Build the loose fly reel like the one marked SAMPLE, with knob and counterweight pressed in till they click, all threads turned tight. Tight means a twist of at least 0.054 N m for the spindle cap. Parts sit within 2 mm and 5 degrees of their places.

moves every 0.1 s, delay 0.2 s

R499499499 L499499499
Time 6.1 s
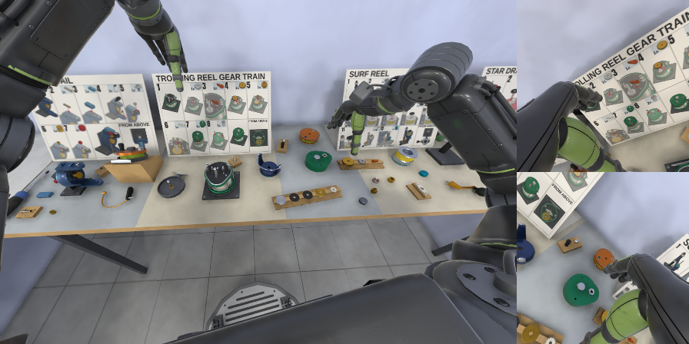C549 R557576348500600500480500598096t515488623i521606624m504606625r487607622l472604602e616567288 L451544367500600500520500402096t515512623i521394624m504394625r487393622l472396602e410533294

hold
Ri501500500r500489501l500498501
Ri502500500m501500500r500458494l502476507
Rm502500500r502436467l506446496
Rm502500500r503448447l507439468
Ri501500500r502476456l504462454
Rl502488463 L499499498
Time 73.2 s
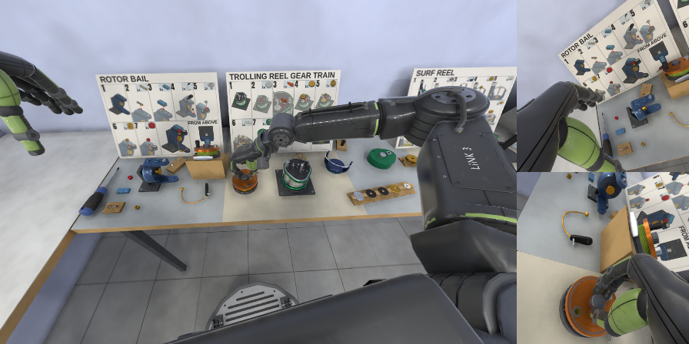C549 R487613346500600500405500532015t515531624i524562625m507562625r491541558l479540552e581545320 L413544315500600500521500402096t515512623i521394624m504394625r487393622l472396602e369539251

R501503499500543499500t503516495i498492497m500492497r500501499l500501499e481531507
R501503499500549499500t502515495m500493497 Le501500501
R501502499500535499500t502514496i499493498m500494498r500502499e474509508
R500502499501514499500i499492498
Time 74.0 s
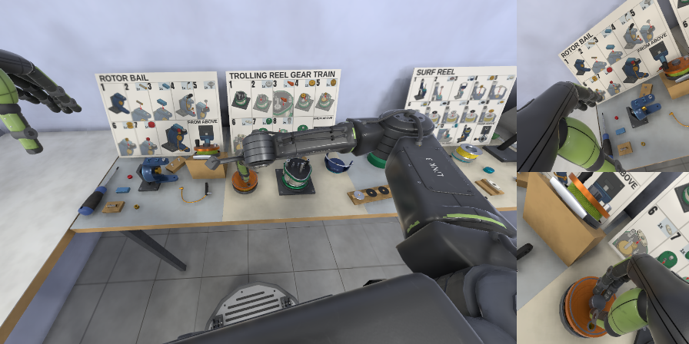C549 R487613345499600501471499596015t515531624i524562626m506561625r490543556l478542551e572558324 L413543315500600500521500402096t515512623i521394624m504394625r487393622l472396602e370539252

R501506499500518499500
R501507499500523499500
R502507499499524499500
R502507500499524499500
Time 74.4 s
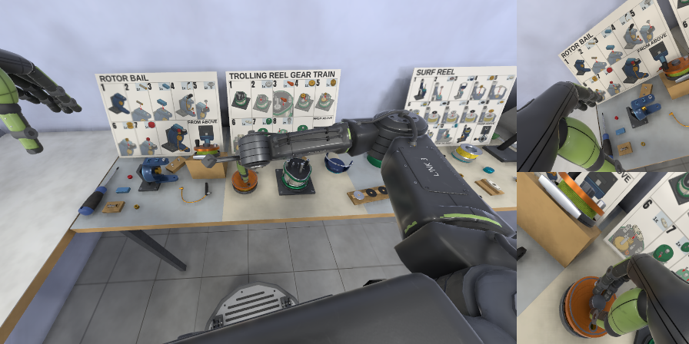C549 R486613346499600501484499599016t514530624i524561625m506561625r490543556l478542551e568559325 L413543315500600500521500402096t515512623i521394624m504394625r487393622l472396602e370539252

R502507500499524499500
R502507499499525499500t506515496i499495498e477503502
R502507499499524498500t507515496e477494502
R502507499499516498500t508515496e483495501
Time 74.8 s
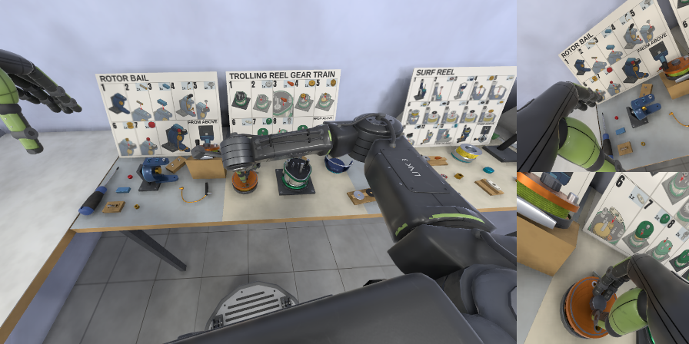C549 R486613346499600501520500598015t512530624i524560625m506562625r490543556l478542551e559561327 L413543315500600500521500402096t515512623i521394624m504394625r487393622l472396602e370539252

R502506499499507499500t509516496
Rt510516495i498494498
Rt510517495
hold
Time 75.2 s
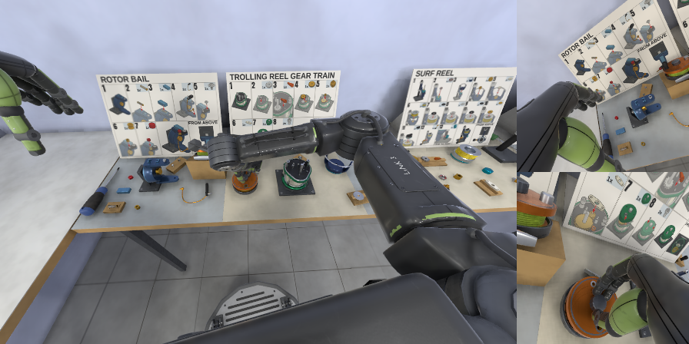C549 R487614346499600500542500591015t511530624i524560625m506562625r490543556l478542551e553560328 L413544315500600500520500402096t515512623i521394624m504394625r487393622l472396602e370539252

R501507499500503499500t510518494i498492497m500492497
R501508499500507499500t510519494e491500500
R502508499499509499500e489498500
R501508500499509499500t505520494m499491497e490498500
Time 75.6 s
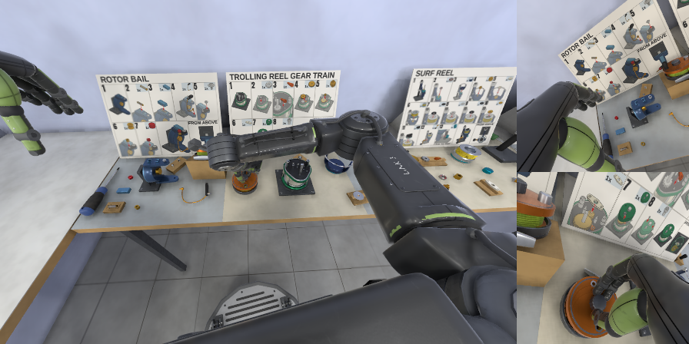C549 R486614346499600500543500590015t512531624i524561625m506562625r490543556l478542551e552560328 L413544315500600500521500402096t515512623i521394624m504394625r487393622l472396602e370539252

R501508500499507499500t505521493i498491497m499490496e493499500
hold
R502508499
Rt508521493
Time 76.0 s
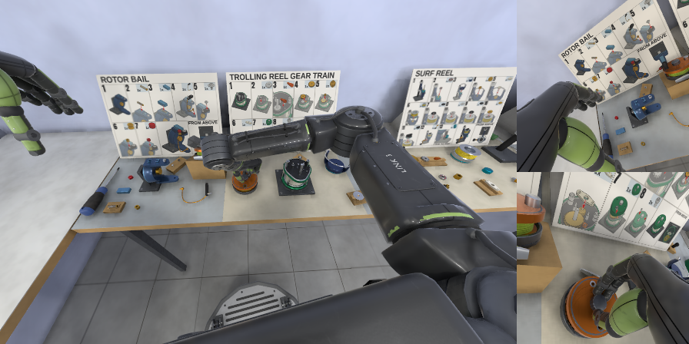C549 R486614346500600501554500584015t510531624i524561624m506562625r490543556l478542551e549557328 L413544315500600500521500402096t515512623i521394624m504394625r487393622l472396602e370539252

hold
R502508499499503500500
R502508499499507499500e494500500
R502508499499509499500t509522493i498491497e490498499
R502508499499509499500t508522493e491499499 Le499500499
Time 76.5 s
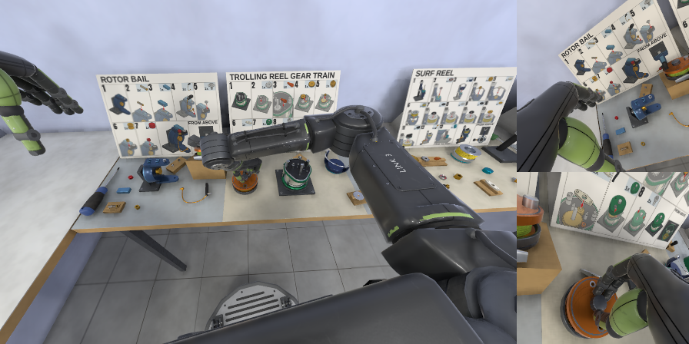C549 R486614346499600501556500583015t509531623i524560624m506561625r490543556l478542551e549557328 L413544315500600500521500402096t515512623i521394624m504394625r487393622l472396602e370539252

R502508499499507499500e494499500
Re496504500 Le501505503
hold
Rt509520494i499492498
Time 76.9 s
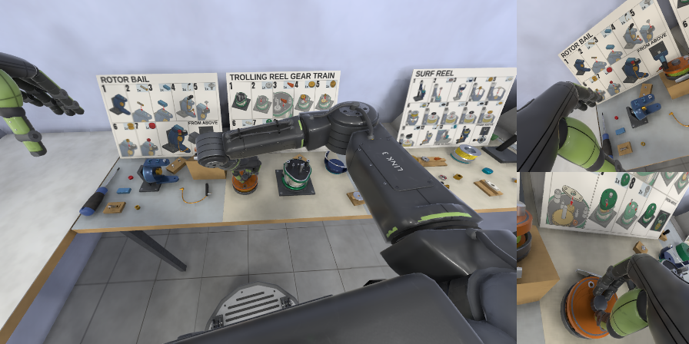C549 R486613346500600501565500576014t507531623i523559624m506561624r490543556l478542551e546554328 L413543315500600500521500402096t515512623i521394624m504394625r487393622l472396602e370539252

R502508498500498500500
R502505498500480500500e511484500
R502501498499458500500t508517495i498494498m500492497e529476500 Le499498497
R503500498499464500500t502507498i499497499m500497499
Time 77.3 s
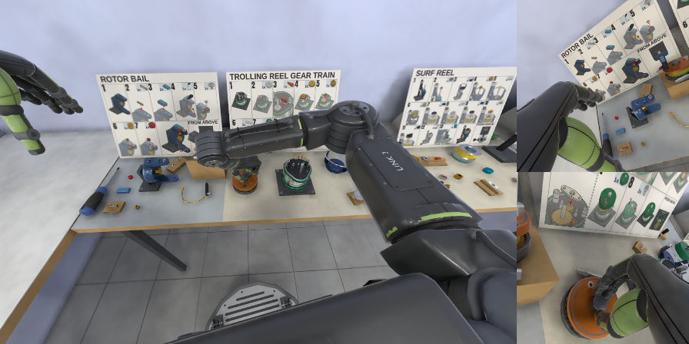C549 R486614346500600501565500576014t507531623i524559624m506561624r490543556l478542551e546555328 L414543315500600500520500402096t515512623i521394624m504394625r487393622l472396602e370540253

R502500499500484500500t496500499i500499499m500501500
Rt495498499i500501499m500504500
Rt495496500i500503500m500506500
Rt501495500i500506500m500507500r500498504l500499503
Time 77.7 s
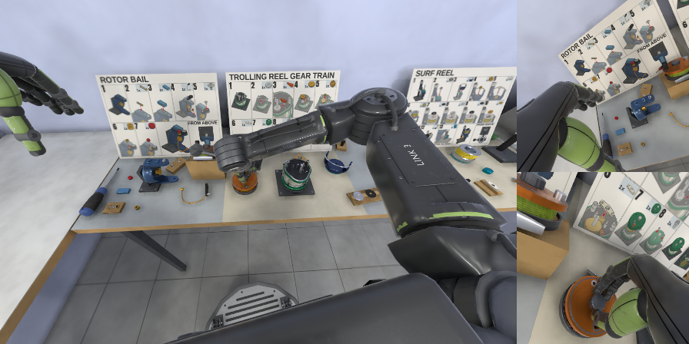C549 R487614345500600500527500596016t512530624i524561625m506561625r490543556l478542551e555548327 L413544315500600500520500402096t515512623i521394624m504394625r487393622l472396602e369540251

Rt505495501i500507501m500506501r500499503
Rt508496501i499507501m500503501r500498507l501498506
Rt507495501i499508501m500503501r500500504
R501499500t506496501i499507501m501503501r500500504l500500503
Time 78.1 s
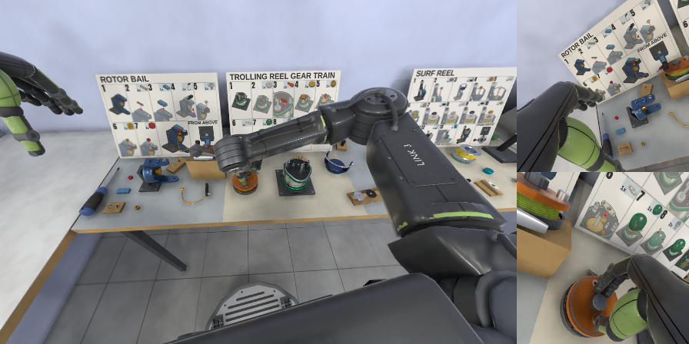C549 R487614345500600500526500596027t510525623i524566625m506568625r490542559l478541553e555548327 L413544315500600500521500402096t515512623i521394624m504394625r487393622l472396602e370540251

R501497500m501503500r500500502l500500502
R501497500500495500500i500503500m501503500r500500502l500500502
R501498499500489500500t499502500i501499500m500501500
R501498499500490500500t497502500i501497500m500499500r500499501
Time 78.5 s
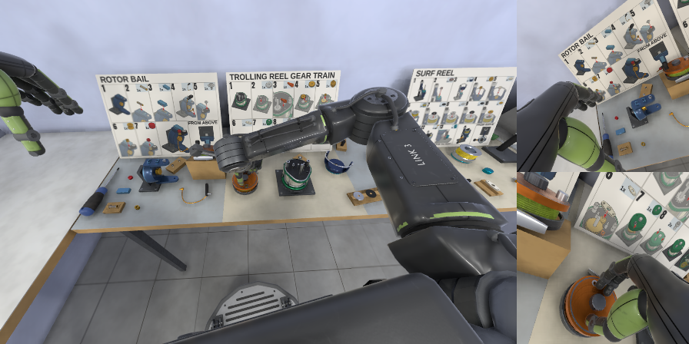C549 R487613345500600500526500596036t517521625i523573626m506570625r490542563l478540557e555548327 L413544315500600500521500402096t515512623i521394624m504394625r487393622l472396602e370540251

Rt497502500i501496500r500499501l500500501
R501499499
Rr500500501
Rr500500501
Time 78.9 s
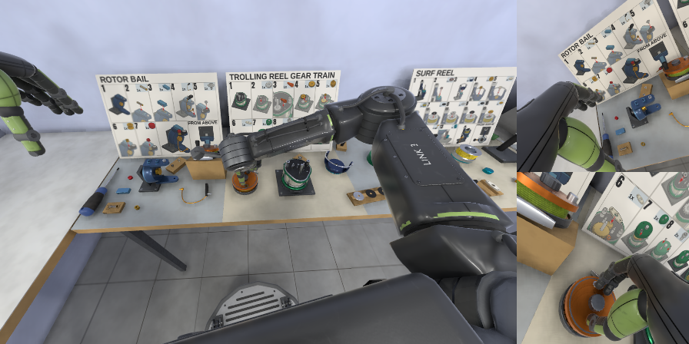C549 R487613345500600500515500599034t515522625i524572626m507571625r490541565l478539559e558548327 L413544315500600500520500402096t515512623i521394624m504394625r487393622l472396602e369540251

hold
Rt500504500i499498500m499499500
R502500500t501508498i499495499m499497499r500500499l501500499
R503500500t500506500i500494500m500492500r500499500l501500500
Rt500505500i500495500m500495500r500499500
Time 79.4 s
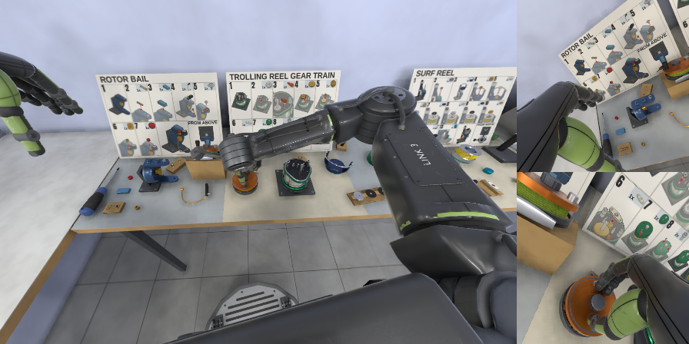C549 R487613345500600500515500599032t515523625i524570626m507571625r490540566l478539560e558548327 L413544315500600500521500402096t515512623i521394624m504394625r487393622l472396602e370540251

Ri500496500m500496500r500500501
Rt500501500i500495500m500496500
Rt500506498i500497499m500497499r500501499
Rt501513496i499494498m500495498r500500497l500500497
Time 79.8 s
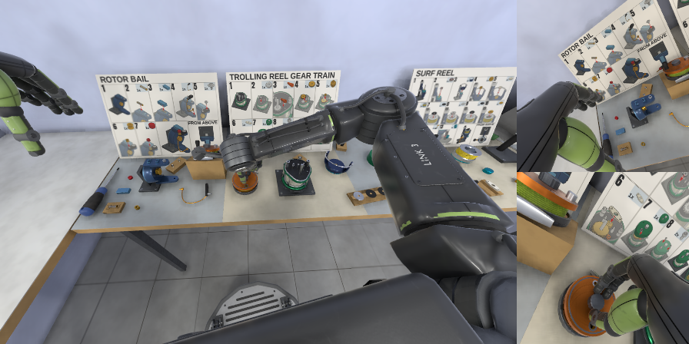C549 R487613345500600500515500599020t515529625i524564626m506564625r490540566l479539560e558548327 L413544315500600500521500402096t515512623i521394624m504394625r487393622l472396602e370540251

Rt501517494i499493497m500494497
Rt501512496i499494498m500496498r500500497
R501499500500501500500t501512497i499493498m500495498r500500497l501500498
R501500500500504500500r500500497l501501498
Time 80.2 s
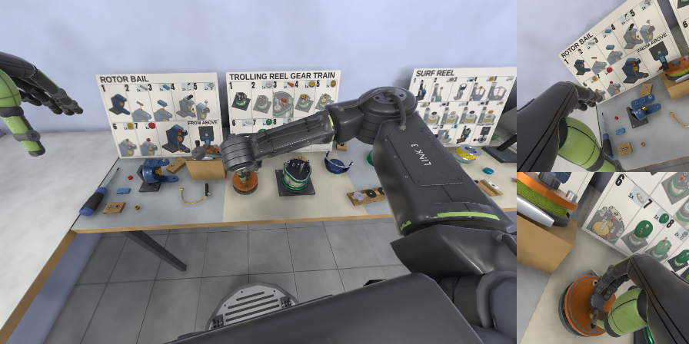C549 R487613345500600500515500599016t515531624i524563625m506562624r490540564l479540557e558548327 L413544315500600500521500402096t515512623i521394624m504394625r487393622l472396602e370540251

R501501499500505500500r500500497l501501498
R501501499r500500497l500500498
Rt503514496i498492498m499494498l500500498
Rt503516495i498491498m499493498r500501497l500500498
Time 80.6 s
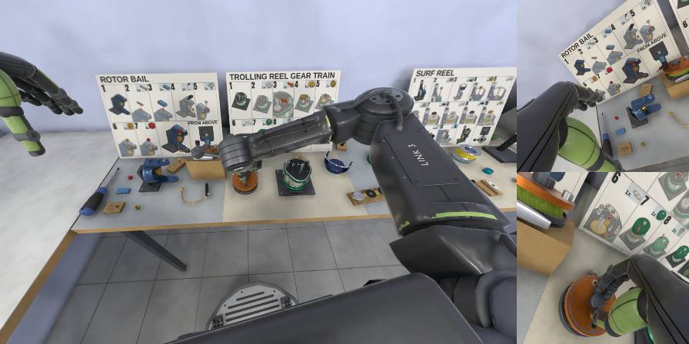C549 R487613345500600500520500598016t514531624i524563625m506562624r490540560l479540555e557548327 L413544315500600500520500402096t515512623i521394624m504394625r487393622l472396602e370540251

Rt503518494i498490497m500492497l500501498
R501502499500502500500t504521493i498489496m500492497
R501504499500508500500r499501499l500501499
R501505499500513500500e488504501
R501505499499515500500r499501499l500501499e487504501
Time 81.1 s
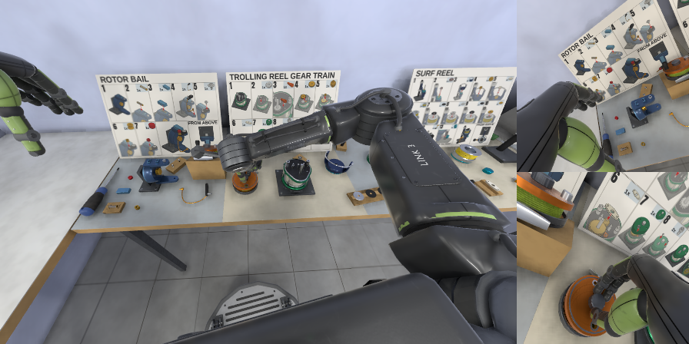C549 R487614345500600500521500598015t514531624i524563625m506561624r491541557l479541552e557549327 L413544315500600500521500402096t515512623i521394624m504394625r487393622l472396602e369540251

R502505499499513500500e487502500
Re494502500
R502505499500502499500t509521493r500502499
Rt506521493
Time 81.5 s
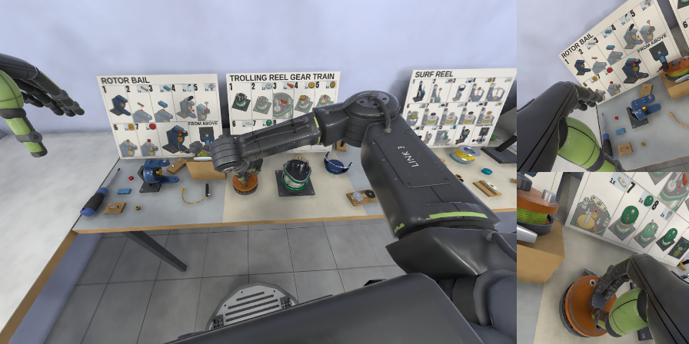C549 R487615346500600500538500593015t512532624i524562625m506561624r490542556l478542551e552550327 L413544315500600500521500402096t515512623i521394624m504394625r487393622l472396602e369540252

hold
R502505499499502500500
R502507499499506500500
R502508499499508500500
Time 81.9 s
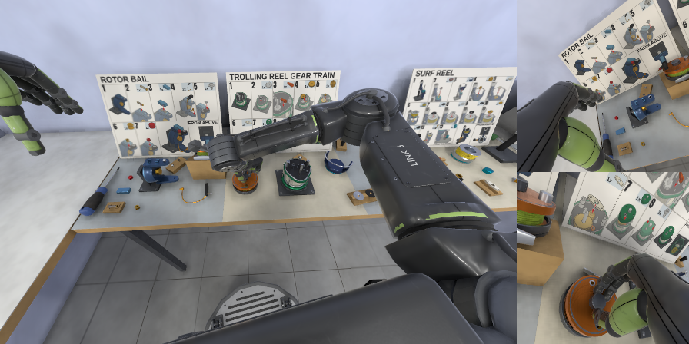C549 R487614346500600501541499591014t511532624i524562625m506561624r490543556l478542551e551549328 L413544315500600500521500402096t515512623i521394624m504394625r487393622l472396602e370540252

R502508499500509499500
R502508499500508499500
hold
hold
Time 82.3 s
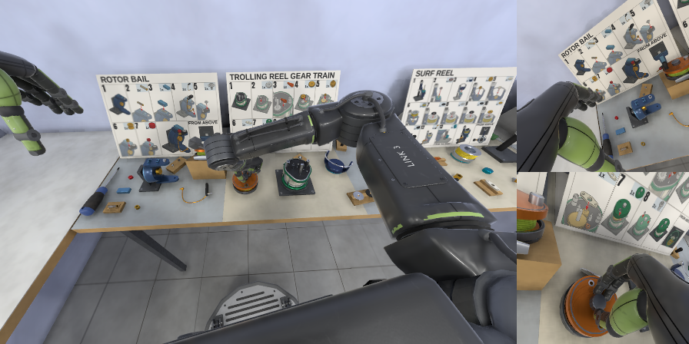C549 R487614346500600501550499586014t509532623i524561624m506561624r490543555l478542551e549550328 L413544315500600500521500402096t515512623i521394624m504394625r487393622l472396602e370540252

R503504499499484500500t510520493m500491496
R503500499499470500500t508515495i499493498m500493497
R502500499500478500500t501505499i500497499m500498499
R501500499500492500500t496499500i500500499m500502501
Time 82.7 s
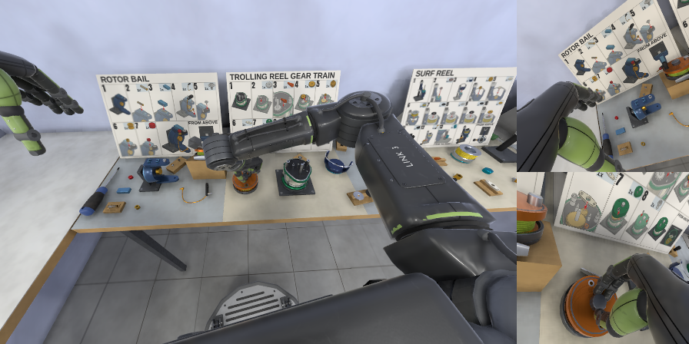C549 R487614346500600500545500589014t510532623i524562624m506561624r490543555l478542551e551550328 L413544315500600500521500402096t515512623i521394624m504394625r487393622l472396602e370539252

Rt495498500i500502500m500504501
Rt496496499i499504500m500506500
hold
hold
